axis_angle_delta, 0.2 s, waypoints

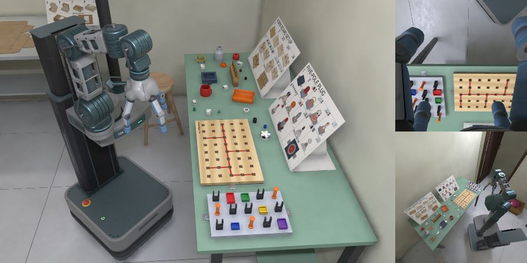R 449 -83 333, 0 0 -100, 0 100 0, 142, tips 0 -76 162, 93 0 158, 0 85 160, -85 0 160. Base. Camera 1153 -627 1042, -49 57 -66, 75 66 1

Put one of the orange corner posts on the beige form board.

gripper: 10.7; thumb: 0.0 2.4 0.1; middle: 0.0 -1.6 0.3; ring: 1.6 0.0 0.3
